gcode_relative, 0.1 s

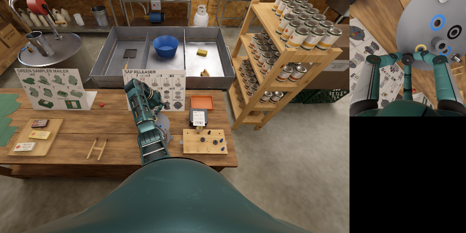R 576 131 201, -1 0 -100, -50 86 0, 27, tips 0 -22 150, 20 12 152, -17 10 151. Base. Head 1 57. Camera 99 2 900, 54 1 -84, 3 -100 0

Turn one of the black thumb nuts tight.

G91 G1 X0.7 Y-0.5 Z-0.2 A0.4 B-0.2 C11.8 S26.6
